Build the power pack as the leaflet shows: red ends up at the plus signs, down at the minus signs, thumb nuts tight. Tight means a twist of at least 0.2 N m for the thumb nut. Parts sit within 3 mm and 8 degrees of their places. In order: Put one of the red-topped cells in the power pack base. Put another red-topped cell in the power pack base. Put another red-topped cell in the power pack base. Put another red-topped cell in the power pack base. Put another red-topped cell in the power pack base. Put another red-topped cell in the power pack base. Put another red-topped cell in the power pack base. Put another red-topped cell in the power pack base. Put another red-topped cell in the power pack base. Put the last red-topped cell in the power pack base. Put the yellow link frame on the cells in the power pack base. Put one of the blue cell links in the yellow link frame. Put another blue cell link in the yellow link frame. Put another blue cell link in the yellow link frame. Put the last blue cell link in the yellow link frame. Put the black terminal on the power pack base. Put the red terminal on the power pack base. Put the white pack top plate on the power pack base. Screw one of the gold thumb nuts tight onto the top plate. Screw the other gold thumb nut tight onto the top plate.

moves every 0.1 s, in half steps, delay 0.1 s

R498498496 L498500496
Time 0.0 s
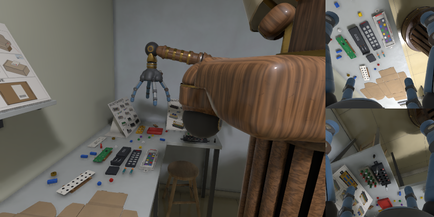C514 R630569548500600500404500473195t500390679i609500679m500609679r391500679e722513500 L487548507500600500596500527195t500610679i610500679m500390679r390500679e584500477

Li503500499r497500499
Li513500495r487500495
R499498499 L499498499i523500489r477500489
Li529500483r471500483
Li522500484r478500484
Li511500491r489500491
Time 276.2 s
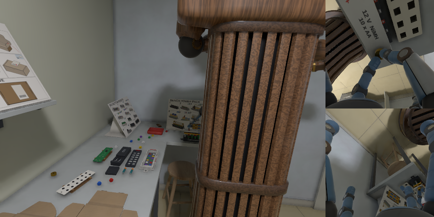C514 R690569556500600500400500508195t500390679i609500679m500609679r391500679e766479490 L591612573500600499481501598004t500513679i646500657m500489677r354500657e638462527

L499512499503604500500m499496503
L499510499500606500500
L500510500500606500500t500499500m500495504
L500510500501604499500t500497499i499500501m500499500r501500501
L499510499501596499500t500494497i494500505m500505497r505500505e508554459
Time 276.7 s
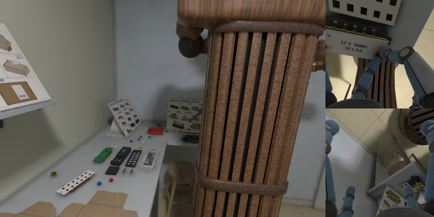C514 R690569556500600500400500508195t500390679i609500679m500609679r391500679e766479490 L590612574499600499570501571004t500514679i646500657m500490677r354500657e643476513

L500512497501588499500t500493496i493500506m500507496r507500506e503536476
L498510496501586499500i492500506m501507496r508500507e501516490
L494506495500586500500t500495497i492500506m500505497r509500507e499506501
L493506496500584500500i492500506r507500505e500506500
L493506496500584500500i492500505r506500504e499508501
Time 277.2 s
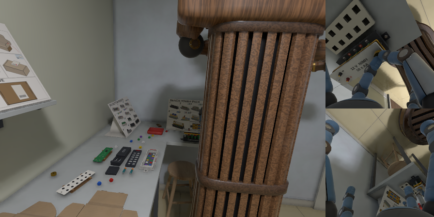C514 R690569557500600500400500508195t500390679i609500679m500609679r391500679e767479490 L591612574500600500600500495000t500510677i637500665m500494675r364500666e644482508

L491506498501584501500i492500505r504500503e499500504
L491506498501584501500i492500505r505500503e499506501
L491506498500586503500i492500505m501504498r504500502e499506501
L491506498500586503500i491500505r502500501e497504506
L492506500501584501500i493500504r503500502e499508501
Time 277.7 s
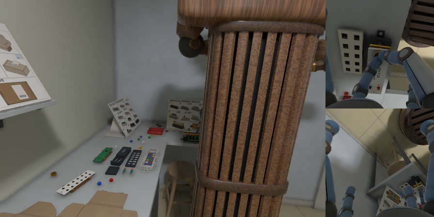C514 R690569556500600500400500508195t500390679i609500679m500609679r391500679e766479490 L591613573501600500567500425000t500510676i625500673m500494675r373500672e644482507

L492506500501584501500i495500502r505500502e499506501
L492506500501584501500i496500501r503500502e499502504
L493506502501584501500r502500501e499508501
L493508502501586501500r503500501e500506500
L494508503501586501500r501500500e500504500
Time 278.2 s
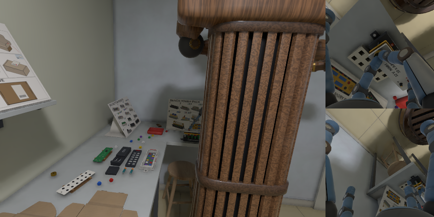C514 R690569556500600500400500508195t500390679i609500679m500609679r391500679e766479490 L591613573501600500494500400000t500510676i616500677m500494675r377500674e644482508

L494508503501584501500r502500501e501506496
L497508503501584501500r504500501e500508497
L497508503503586500500r504500501e499506501
L497508503501586499500r503500501e500506500
L497508503501584499500r502500501e501504499
